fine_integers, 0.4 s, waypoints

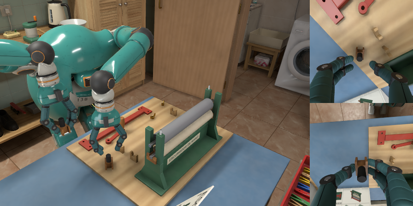R 429 -262 178, 17 2 -99, -9 100 0, 22, tips 0 -20 145, 12 20 147, -12 20 146. L 528 -159 92, 12 -6 -99, 54 84 1, 37, tips 0 28 145, 12 -26 146, -12 -26 147. Base. Camera 1088 -497 671, -61 59 -53, 69 73 3
42938,-26153,17831,-1342,29687,118,2216,0,-1957,14531,1151,1984,14652,-1152,1955,14640,52769,-15909,9224,8399,28834,-414,3677,0,2764,14535,1152,-2623,14644,-1151,-2623,14650,0,0,0

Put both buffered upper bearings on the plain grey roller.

42917,-26149,17808,-1341,29688,118,724,0,-648,14033,1152,791,14274,-1151,857,14246,52664,-16241,7229,8527,28798,-422,3723,0,2720,14542,1152,-2658,14652,-1152,-2659,14658,3,1,0
